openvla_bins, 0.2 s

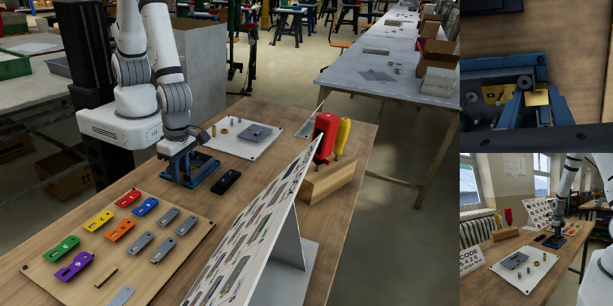R -137 60 810, -2 86 52, -49 44 -75, 30. Base. Camera 490, 2 -85 -52

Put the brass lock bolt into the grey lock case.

128 128 128 128 128 128 103 128 128 128
